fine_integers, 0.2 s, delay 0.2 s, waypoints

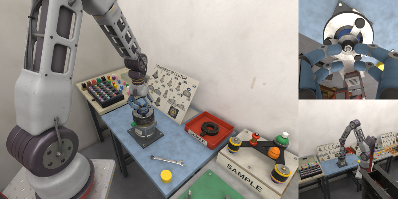R 639 -198 207, 1 0 -100, -29 -96 0, 20, tips 18 -18 131, 18 18 131, -18 18 131, -18 -17 130. Base. Camera -16 -313 709, 82 9 -56, 7 -100 -6
63866,-19769,20736,-31055,4595,-74,1998,1810,-1793,13088,1842,1806,13074,-1842,1762,13063,-1842,-1715,13035,0,0,0

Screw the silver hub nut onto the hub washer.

63805,-20727,20736,-31155,-3739,-49,1992,1812,-1868,13086,1842,1862,13082,-1842,1772,13056,-1842,-1719,13033,-21,-18,3
